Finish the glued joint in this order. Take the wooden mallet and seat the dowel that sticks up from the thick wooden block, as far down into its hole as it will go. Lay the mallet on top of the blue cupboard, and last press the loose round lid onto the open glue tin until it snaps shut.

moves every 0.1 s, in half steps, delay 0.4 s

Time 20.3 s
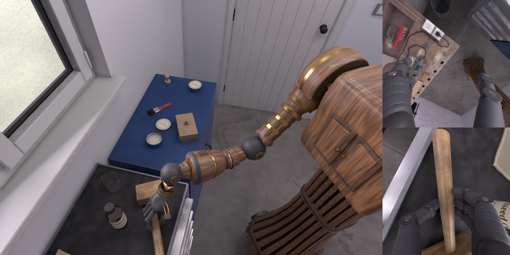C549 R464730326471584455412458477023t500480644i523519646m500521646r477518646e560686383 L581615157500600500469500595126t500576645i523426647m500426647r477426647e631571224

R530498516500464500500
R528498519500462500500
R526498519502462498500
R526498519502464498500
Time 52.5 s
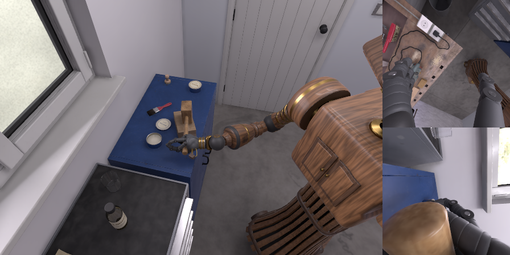C549 R472726417401510504490401508000t500488643i523465548m500497647r477468550e606728451 L581645156500600500469500595126t500576645i523426647m500426647r477426647e632600224

R489436517495504515500
R502634479445488481500
R506570491469496490500
R499356527527512521500
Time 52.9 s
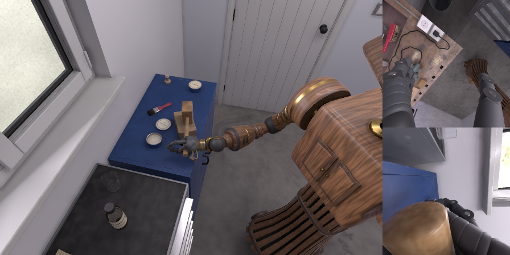C549 R472724417400508506492400501000t500488643i523465548m500497647r477467549e607729450 L582645156500600500469500595126t500576645i523426647m500426647r477426647e632600224

R489324535531512530500
R493406516515508515500
hold
hold
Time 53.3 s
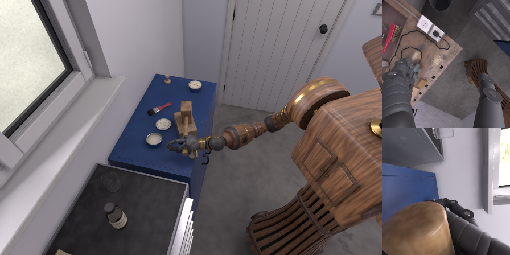C549 R472723418400508505492400505000t500488643i523465548m500497647r477467549e607729451 L581645156500600500469500595126t500576645i523426647m500426647r477426647e631600224

R505492497504500501500
hold
R497502507505502495500
R489512517510506490500
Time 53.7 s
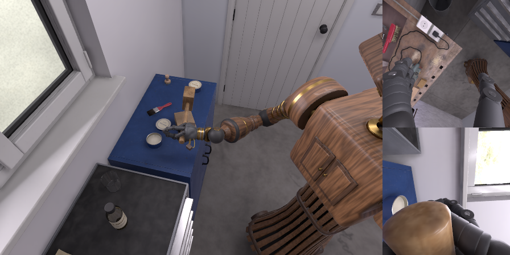C549 R470705422401495510504400496000t500488643i523465548m500497647r477467549e601724458 L580645157500600500469500595126t500576645i523426647m500426647r477426647e631600224

R485524526515510483500
R480534533519514476500
R478542539521516471500
R478544541520516469500
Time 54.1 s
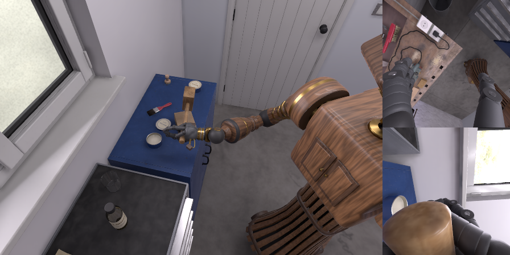C549 R470705422401496512504400495000t500488643i523465548m500497647r477467549e601724457 L580645157500600500469500595126t500576645i523426647m500426647r477426647e632600224

R478544541520516467500
R478540539521514465500
R481536537521510463500
R483532536519508463500
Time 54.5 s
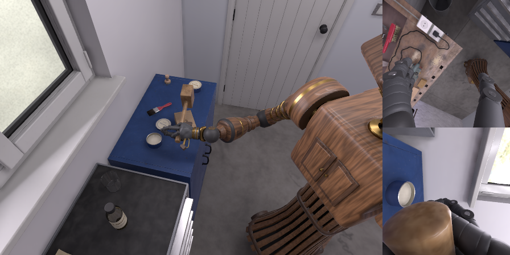C549 R465714430403510522486402485000t500488643i523465548m500497647r477467549e597724456 L581645157500600500469500595126t500576645i523426647m500426647r477426647e632600224

R483528538519508463500
R485522538519506463500
R487520537517504462500
R490516539517504462500
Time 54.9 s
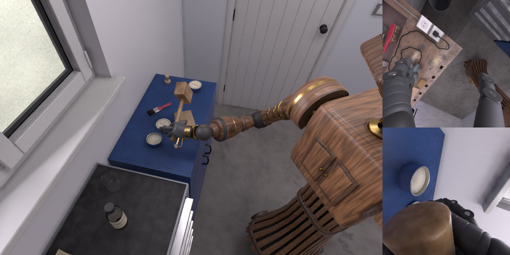C549 R460724439410529533462411476000t500488643i523465548m500497647r477467549e590724454 L580645157500600500469500595126t500576645i523426647m500426647r477426647e632600224

R490512541517502462500
R494508542515500462500
R497504544513498463500
R500500547513498463500
